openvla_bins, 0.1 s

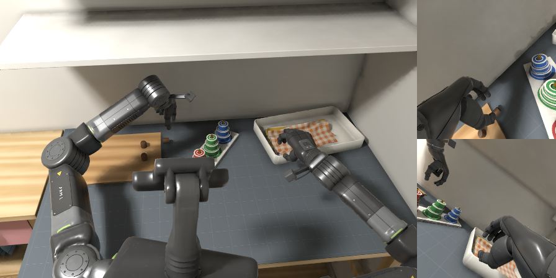R 241 30 1090, -20 20 96, -24 -96 15, 30, tips 15 24 124, 21 69 125, 4 69 125, -13 70 122, -28 72 109. L -133 -61 1179, 0 74 67, -7 67 -74, 36, tips 15 -21 125, 23 -72 126, 6 -72 125, -10 -41 66, -21 -39 60. Base. Camera 855, 1 -74 -67

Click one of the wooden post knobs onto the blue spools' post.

128 128 128 128 128 128 80 128 128 128 128 128 128 128 128 128 128 128 128 128 128 128 114 133 129 128 128 128 95 128 128 128 128 128 128 128 128 128 128 128 128 128 128 128 128 128 128
